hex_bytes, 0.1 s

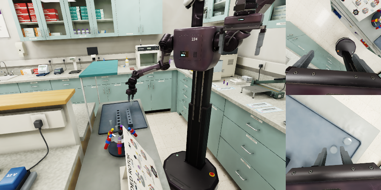R -156 613 1476, -18 97 18, 68 -1 73, 37. L 352 75 601, 0 100 0, -72 0 70, 110. Base. Camera 684, -2 36 93, 100 5 0

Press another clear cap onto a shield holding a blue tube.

7E07FF84F800800800A8E800800800800800800000800800800
